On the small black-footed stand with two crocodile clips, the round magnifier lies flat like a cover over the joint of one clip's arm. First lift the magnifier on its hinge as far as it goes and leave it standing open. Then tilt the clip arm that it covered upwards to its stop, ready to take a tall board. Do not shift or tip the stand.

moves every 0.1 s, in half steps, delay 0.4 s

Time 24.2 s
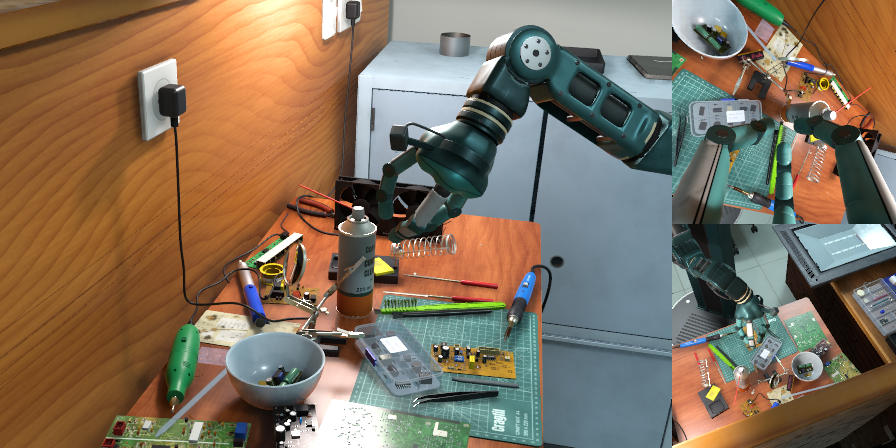C524 R523601478451583527518480596026t500479653i519511652m481511652e616575480

hold
hold
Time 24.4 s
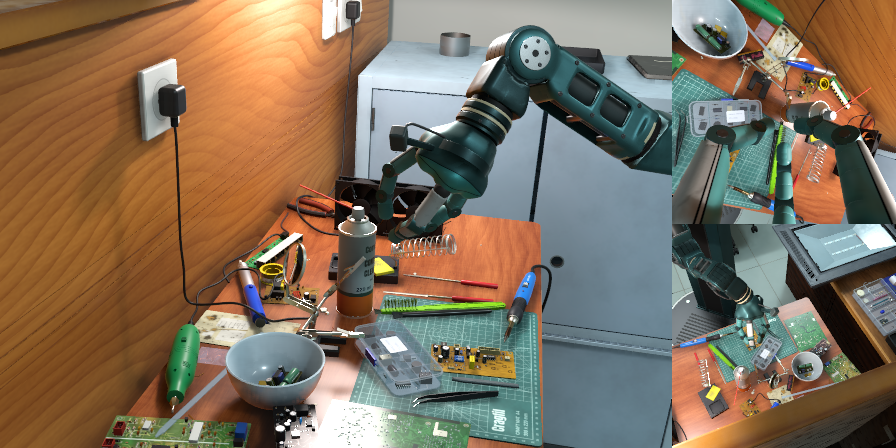C524 R524601478451583527518480596026t500479653i519511652m481511652e616575480

hold
hold
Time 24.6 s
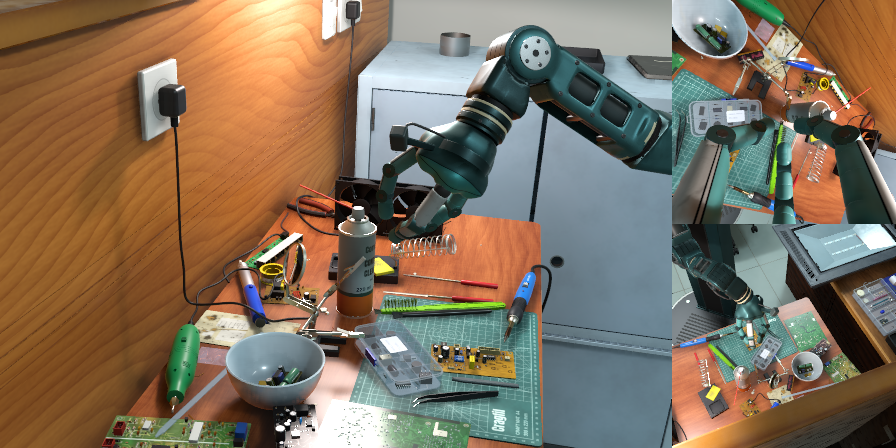C524 R524601478451583527518480596026t500479653i519511652m481511652e616575480

hold
hold
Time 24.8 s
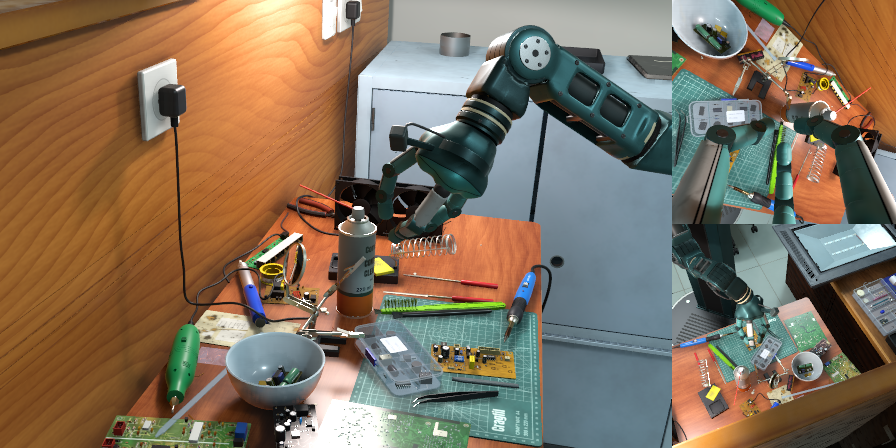C524 R523601478451583527518480596026t500479653i519511652m481511652e616575480

done
